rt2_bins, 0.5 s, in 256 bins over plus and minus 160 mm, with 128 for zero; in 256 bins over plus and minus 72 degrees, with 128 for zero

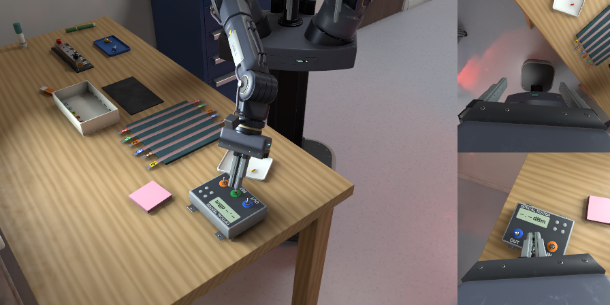R 778 -48 873, 51 -15 -84, -28 -96 0, 4. L 368 85 1111, 0 0 -100, 0 -100 0, 110. Camera 1536 107 1597, -75 -17 -63, -20 98 -3

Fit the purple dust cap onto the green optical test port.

0 128 128 122 128 128 128 255 128 128 128 128 128 128 0
